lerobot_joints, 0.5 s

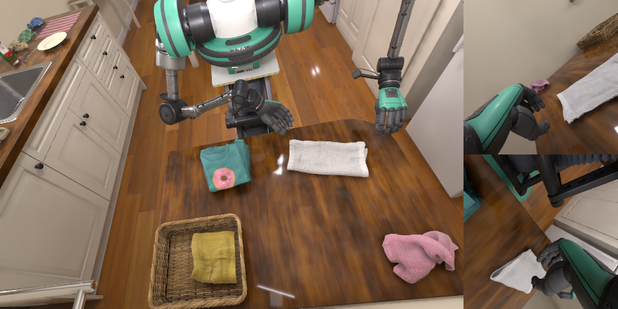R joints 30 23 -60 127 40 -76 -109, 324 105 878, 68 51 -53, -73 37 -58, 31, tips 15 24 124, 21 69 125, 4 70 125, -13 70 121, -28 72 109. L joints -14 119 -48 117 92 50 2, 378 424 861, 48 -15 -87, -83 25 -50, 28, tips 15 -25 124, 21 -68 125, 4 -68 125, -13 -69 122, -28 -71 110. Torso joints 263. Base. Camera 853 16 1556, -56 -13 -82, 7 98 -20
{"right_j1.pos": 29.6, "right_j2.pos": 22.9, "right_j3.pos": -59.8, "right_j4.pos": 127.3, "right_j5.pos": 40.0, "right_j6.pos": -75.8, "right_j7.pos": -109.1, "right_grip.pos": 32, "right_thumb_x.pos": 14.6, "right_thumb_y.pos": 23.9, "right_thumb_z.pos": 123.9, "right_index_x.pos": 21.0, "right_index_y.pos": 69.5, "right_index_z.pos": 125.1, "right_middle_x.pos": 4.2, "right_middle_y.pos": 69.6, "right_middle_z.pos": 124.8, "right_ring_x.pos": -12.6, "right_ring_y.pos": 70.5, "right_ring_z.pos": 121.4, "right_little_x.pos": -27.8, "right_little_y.pos": 72.5, "right_little_z.pos": 109.5, "left_j1.pos": -14.0, "left_j2.pos": 118.9, "left_j3.pos": -48.4, "left_j4.pos": 116.7, "left_j5.pos": 91.9, "left_j6.pos": 50.1, "left_j7.pos": 1.5, "left_grip.pos": 29, "left_thumb_x.pos": 14.7, "left_thumb_y.pos": -25.5, "left_thumb_z.pos": 124.2, "left_index_x.pos": 20.8, "left_index_y.pos": -68.1, "left_index_z.pos": 125.1, "left_middle_x.pos": 4.0, "left_middle_y.pos": -68.3, "left_middle_z.pos": 125.5, "left_ring_x.pos": -12.8, "left_ring_y.pos": -69.3, "left_ring_z.pos": 121.9, "left_little_x.pos": -27.9, "left_little_y.pos": -71.0, "left_little_z.pos": 109.6, "t1.pos": 263.3, "forward.pos": 0.0, "left.pos": 0.0, "turn_left.pos": 0.0}

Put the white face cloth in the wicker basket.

{"right_j1.pos": 30.1, "right_j2.pos": 18.4, "right_j3.pos": -58.6, "right_j4.pos": 124.9, "right_j5.pos": 39.0, "right_j6.pos": -80.0, "right_j7.pos": -100.8, "right_grip.pos": 34, "right_thumb_x.pos": 14.5, "right_thumb_y.pos": 23.6, "right_thumb_z.pos": 123.9, "right_index_x.pos": 21.0, "right_index_y.pos": 70.5, "right_index_z.pos": 125.1, "right_middle_x.pos": 4.2, "right_middle_y.pos": 70.6, "right_middle_z.pos": 124.8, "right_ring_x.pos": -12.6, "right_ring_y.pos": 71.5, "right_ring_z.pos": 121.4, "right_little_x.pos": -27.8, "right_little_y.pos": 72.7, "right_little_z.pos": 109.5, "left_j1.pos": -13.6, "left_j2.pos": 120.2, "left_j3.pos": -47.6, "left_j4.pos": 116.6, "left_j5.pos": 91.4, "left_j6.pos": 48.9, "left_j7.pos": 3.4, "left_grip.pos": 31, "left_thumb_x.pos": 14.7, "left_thumb_y.pos": -24.5, "left_thumb_z.pos": 124.2, "left_index_x.pos": 20.8, "left_index_y.pos": -69.1, "left_index_z.pos": 125.1, "left_middle_x.pos": 4.0, "left_middle_y.pos": -68.8, "left_middle_z.pos": 125.4, "left_ring_x.pos": -12.8, "left_ring_y.pos": -70.3, "left_ring_z.pos": 121.9, "left_little_x.pos": -27.9, "left_little_y.pos": -71.1, "left_little_z.pos": 109.6, "t1.pos": 263.3, "forward.pos": 0.0, "left.pos": 0.0, "turn_left.pos": 0.0}
